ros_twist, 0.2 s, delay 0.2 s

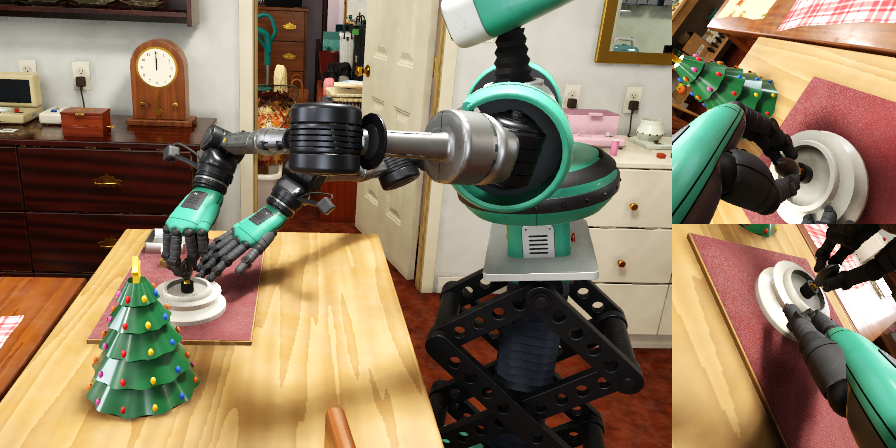R 496 164 22, 10 0 -99, 58 81 6, 29, tips 56 104 74, 26 144 96, 5 154 102, -18 145 97, -40 123 85. L 563 295 87, 0 -1 -100, -14 -99 1, 13, tips 14 -33 124, 23 -60 124, 5 -61 125, -10 -43 56, -22 -42 51. Base. Camera 55 1198 545, 25 -91 -34, -96 -28 4

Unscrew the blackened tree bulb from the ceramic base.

right_twist: {linear: {x: 0.000, y: 0.000, z: 0.000}, angular: {x: 0.00, y: 0.00, z: 0.00}}
right_gripper: {position: 0.014}
right_thumb: {thumb_x: 0.000, thumb_y: 0.000, thumb_z: 0.000}
right_index: {index_x: 0.000, index_y: 0.000, index_z: 0.000}
right_middle: {middle_x: 0.000, middle_y: 0.000, middle_z: 0.000}
right_ring: {ring_x: 0.000, ring_y: 0.000, ring_z: 0.000}
right_little: {little_x: 0.000, little_y: 0.000, little_z: 0.000}
left_twist: {linear: {x: 0.001, y: 0.000, z: 0.002}, angular: {x: 0.02, y: -0.01, z: 1.54}}
left_gripper: {position: 0.000}
left_thumb: {thumb_x: 0.000, thumb_y: 0.000, thumb_z: 0.000}
left_index: {index_x: 0.000, index_y: 0.000, index_z: 0.000}
left_middle: {middle_x: 0.000, middle_y: 0.000, middle_z: 0.000}
left_ring: {ring_x: 0.000, ring_y: 0.000, ring_z: 0.000}
left_little: {little_x: 0.000, little_y: 0.000, little_z: 0.000}
cmd_vel: {linear: {x: 0.000, y: 0.000}, angular: {z: 0.00}}
